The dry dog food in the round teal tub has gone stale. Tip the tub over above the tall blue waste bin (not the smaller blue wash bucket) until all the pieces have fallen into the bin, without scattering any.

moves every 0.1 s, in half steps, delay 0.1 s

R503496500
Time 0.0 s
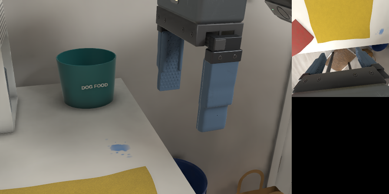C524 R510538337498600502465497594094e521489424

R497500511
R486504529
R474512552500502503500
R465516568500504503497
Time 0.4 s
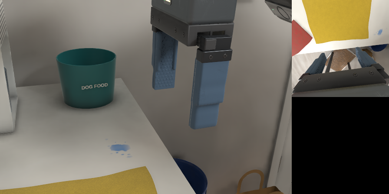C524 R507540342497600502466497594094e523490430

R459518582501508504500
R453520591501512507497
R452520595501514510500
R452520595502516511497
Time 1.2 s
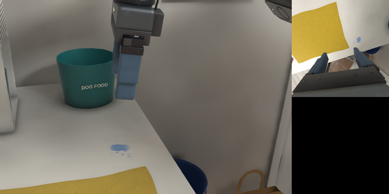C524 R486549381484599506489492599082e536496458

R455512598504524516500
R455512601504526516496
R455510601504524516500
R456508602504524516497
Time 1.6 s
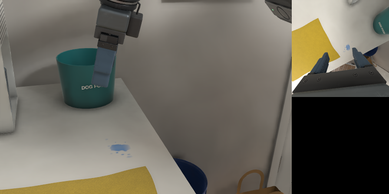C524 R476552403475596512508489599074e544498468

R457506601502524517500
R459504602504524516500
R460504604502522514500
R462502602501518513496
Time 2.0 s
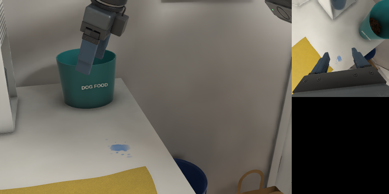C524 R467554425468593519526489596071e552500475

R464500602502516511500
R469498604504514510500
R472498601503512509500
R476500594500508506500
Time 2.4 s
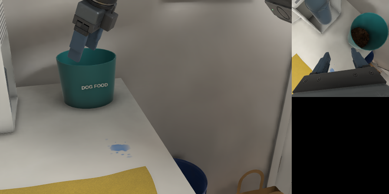C524 R460555447464590524536490593067e558502481

R482504577501506504500
R488508555
R495506530
R500500511
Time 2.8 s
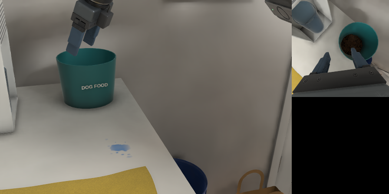C524 R457557459463589525539490592067e560504483

hold
R501496499
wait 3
R503494497
hold
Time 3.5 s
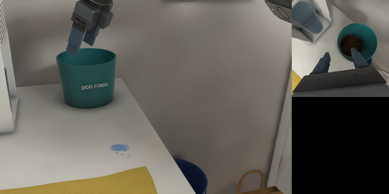C524 R457557460463589525539490592067e561504483

R503494497
hold
hold
R494516503
R486538508
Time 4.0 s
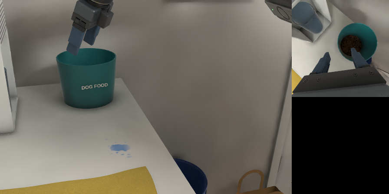C524 R457557459463589525539490592067e560504483

R477558513499498499500
R473566515
R473566515
R476560512501500501475
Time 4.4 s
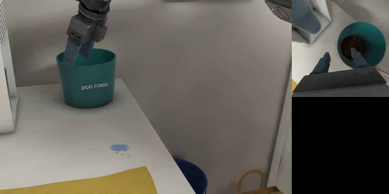C524 R452570462464590524538490592067e556513481

R479546509
R484532507
R493514501
R500502500
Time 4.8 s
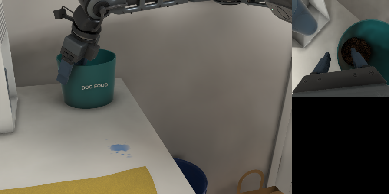C524 R447579464463590525538490592057e554518479

hold
R503496500500500500460
R503496500500500500460
R501496499500500500466
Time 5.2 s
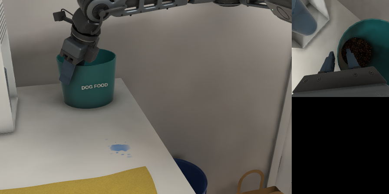C524 R447580464463590525538490592029e554518479

hold
hold
hold
hold
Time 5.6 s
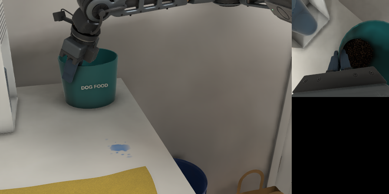C524 R447580464463590524538491592010e554518479

hold
hold
R501496501
R503496503
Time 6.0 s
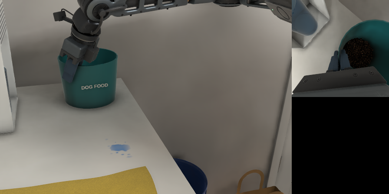C524 R447580464463590524538491592010e554518479

hold
hold
hold
R504482502
R508468503
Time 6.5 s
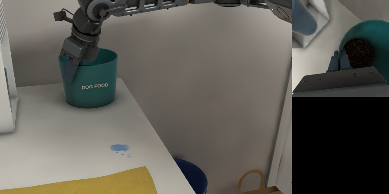C524 R447580465463590524538491592010e554518480

R521456508
R536452512
R552456520
R563464526501502499500
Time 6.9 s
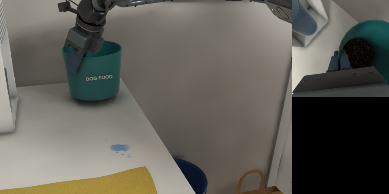C524 R453572467463590524538491592010e561513484

R575472533501506499500
R585480538501510499500
R594488544501512499500
R598494548501514499500
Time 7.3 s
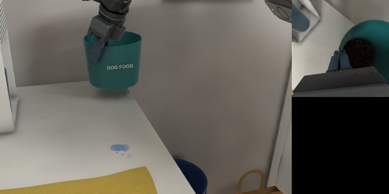C524 R469568474464590526543491590010e576509492

R598504551501518499500
R598516551501520499500
R592532551501522499500
R583546548501522499500
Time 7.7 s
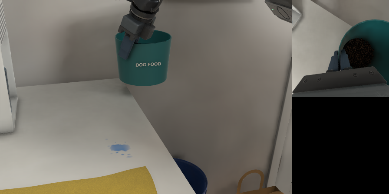C524 R489570485468590530554491584010e595511498

R572562545501524499500
R562574543501524499500
R550584538501524501500
R540590534498526504500
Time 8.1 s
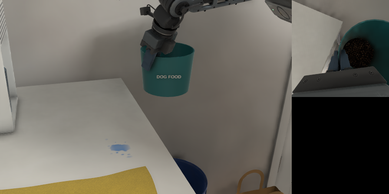C524 R504585495473590535568491573010e605520499

R529594531495526510500
R522596529494526514500
R513594526492524518500
R506592524491524522500
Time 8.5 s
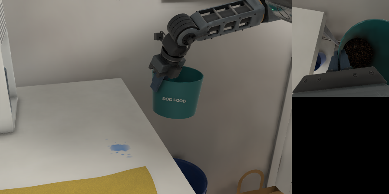C524 R509607502472589536581501559009e613538498

R499588523488522525500
R492584518486518529500
R488580517486516529500
R485578514486512529500
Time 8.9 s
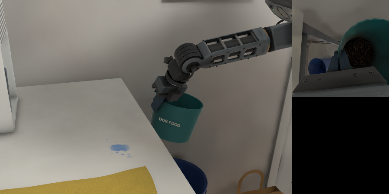C524 R508627506459585533586524546009e620558491

R480572511488508528500e514572462
R479564509488506525500e504560466
R477548505492504521500e497546473
R481534504495502515500
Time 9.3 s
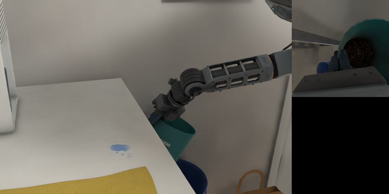C524 R504643509445579528582544537009e622571484

R489516502
R496500501500500503500
hold
R501494499500500500500
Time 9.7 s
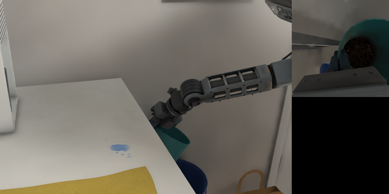C524 R502647509441576527579549536009e622574482

hold
hold
hold
hold
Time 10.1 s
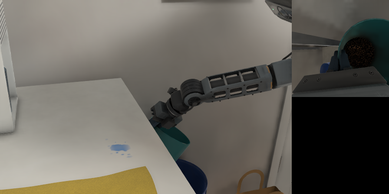C524 R502647509441576527579549536009e622574482

hold
hold
hold
R499488499497500508500
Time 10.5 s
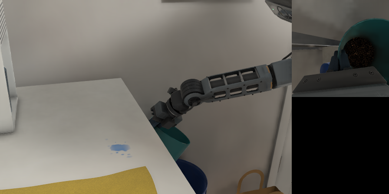C524 R502647509441576527579549536009e622574482

R497482497494500517500
R497478497492500524500
R497476497492500529500
R501478499489500535500
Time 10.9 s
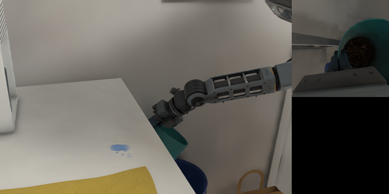C524 R501644509431568523572561534009e627577479

R503482500488500536500
R507484502489500535500
R510486502489500535500
R513488502489500535500
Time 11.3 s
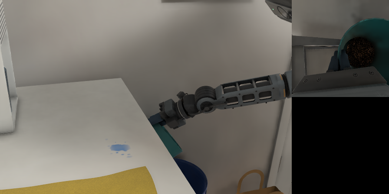C524 R502641509415550518553580528009e633579477

R515488505489500535500
R520488506488500536500
R524486508488500536500e501496501
R527484508489500535500e503506494
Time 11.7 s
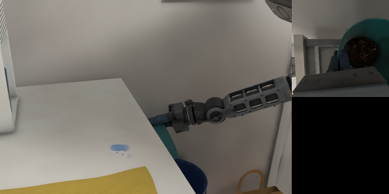C524 R505640510405527515530593520009e634576479

R528484506489500532500e502510493
R528486506491500528500e499510493
R528486506492500527500e497512491
R528488506494500525500e496514490
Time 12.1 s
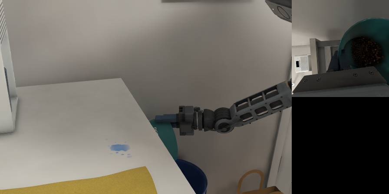C524 R511638512401507513509599512009e634578477

R529490508492502524500e495516491
R529490508492502524500e493516490
R529490511492500524500e490520487
R531492509494500522500e489522486
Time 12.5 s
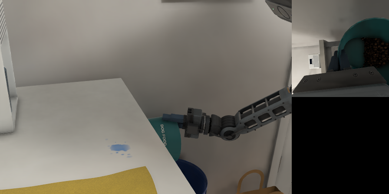C524 R517637514401491514492599507009e633581475

R531496509494500522500
R531496509494500522500
R529498508494500522500
R531498509492502524500
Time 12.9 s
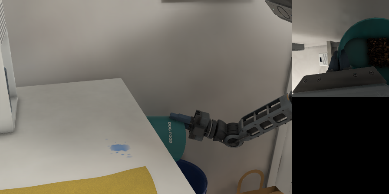C524 R523637516404477514477597502009e630585472

R531500509492500524500
R531502509494500522500
R531502509492500521500
R529502508492502521500
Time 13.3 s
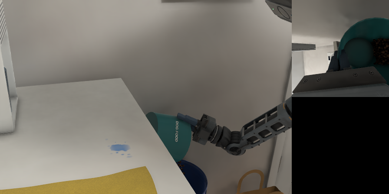C524 R530638518409463516462592497009e623591468

R525504506495502518500
R516502502497500511500
hold
R501494499
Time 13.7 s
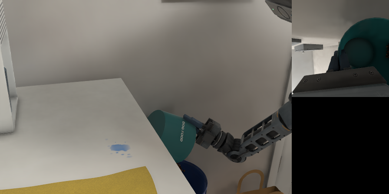C524 R534639520413454517453588494009e617594465

R501494499500502503500
hold
hold
hold
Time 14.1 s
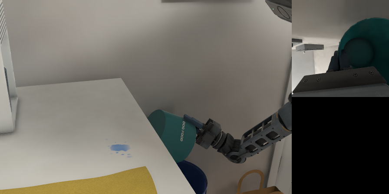C524 R534639520413454518452588494009e617594464

hold
hold
hold
hold
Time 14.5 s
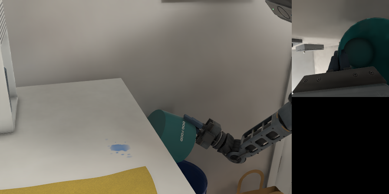C524 R534639520413454518452588494009e617594464

hold
hold
hold
R489490500503500494500
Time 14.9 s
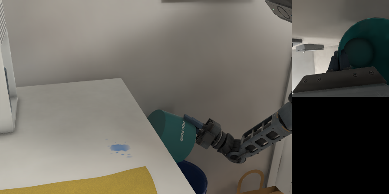C524 R534639520413454518452588494009e617594464

R475482499506500486500
R465470498508500476500
R461460493511500471500
R462450492514500468500
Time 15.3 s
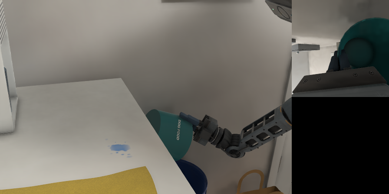C524 R528635520408465517464593499009e629587471

R463442490515500466500e570440536
R469432488518500467500e570436533
R474424486518500467500e563436529
R478420485518500469500e556438524
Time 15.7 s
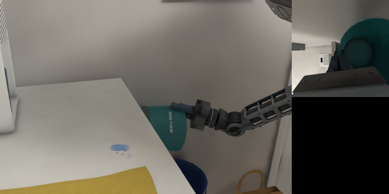C524 R521624517402487514489599510009e643574478

R481418482518500469500e548442518
R482416481521498469500e543448514
R485414481521498469500e538458508
R485414478522498471500
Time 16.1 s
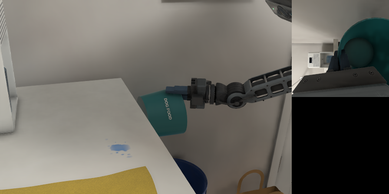C524 R517608514401509514513596524009e653563481

R484414477522496471500
R482418475522496471500
R481422474525496471500e494464520
R477426470525494471500e479452531
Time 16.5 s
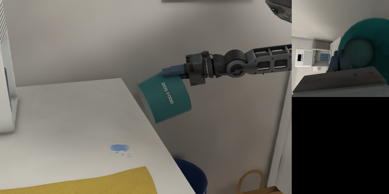C524 R513591510406529515533586539009e655556483

R474432470523494472500e466434540
R468442467521492472500e455428543
R464446465522490471500
R459452462522490471500
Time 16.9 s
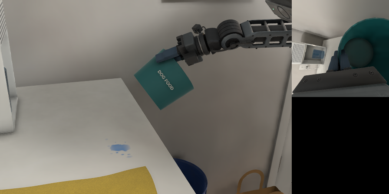C524 R507578504413547517548569554009e646541492

R456458462523490472500
R452464458522488471500e410404533
R449470457522486471500e400394525
R447476459521486472500
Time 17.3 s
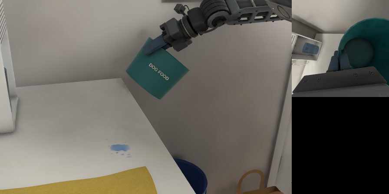C524 R497570496423562519555548568009e628521499

R443480457519486471500
R440484457519484471500
R438488454519484471500
R436494453518484469500
